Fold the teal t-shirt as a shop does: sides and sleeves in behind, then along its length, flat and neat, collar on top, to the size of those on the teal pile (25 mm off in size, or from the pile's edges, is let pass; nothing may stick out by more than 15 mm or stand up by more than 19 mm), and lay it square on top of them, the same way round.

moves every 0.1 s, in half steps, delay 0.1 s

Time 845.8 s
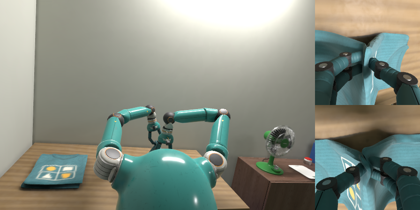C511 R523628526498600499401498486001t500491645i512509647m488509646e598559531 L514628584533594504593466513004t500508645i512487646m488487646e451584521

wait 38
R500492500 L500490500500498500500
R500484500503500499500 L500482500
R500478500e502500501 L500476500501500498500
R498476499e501508505 L500476500501500494500
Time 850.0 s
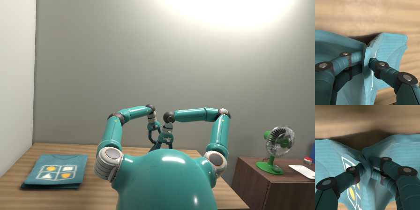C511 R523626526498600500401498486001t500491645i512509647m488509646e599558530 L514626584534594505593466514004t500508645i512487646m488487646e452582521

R499474502e504508505 L499474502501500491500
R499472502 L500472500500500493500
R500470500499500502500 L500466500502500492500
R500468500 L498466499502500492500
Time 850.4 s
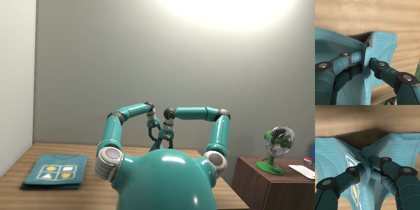C511 R523621526498600500401498486001t500491645i512509647m488509646e599559531 L514621584538592505591462513004t500508645i512487646m488487646e451581520

R500466500e503500499 L497466501501500491500
R500464500e498504503 L500464500501500491500
R501462503e497500501 L500464500502500489500
R500462500 L498462499502500489500
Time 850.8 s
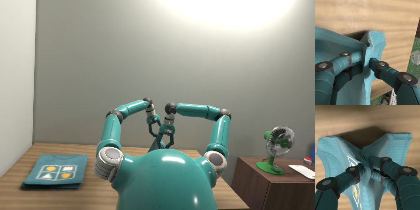C511 R523613526497600500401497486001t500491645i512509647m488509646e599559530 L514613584544590506589456513004t500508646i512487646m488487646e449579519

R498460499 L497460501502500489500
R500460500 L499460502502500489500
R502460501 L500460500502500489500
R500460500 L500458500502500489500
